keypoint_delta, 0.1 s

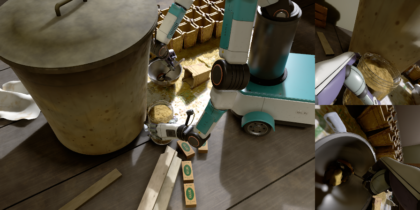R 29 1129 1338, 50 85 -13, -11 21 97, 0, tips 15 41 121, 24 53 121, 6 55 122, -8 29 64, -17 31 56. L -36 1078 932, -24 43 87, 96 0 27, 93, tips 9 16 119, 22 -114 112, 4 -101 123, -13 -96 120, -28 -112 91. Camera 1204, -3 72 69, 100 4 0

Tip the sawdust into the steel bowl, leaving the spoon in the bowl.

R501499501499501500499501500t501511495i499495498m499496498r500500499l500500501 L500500500t497496501i500499500m500505500r500504501l500500500
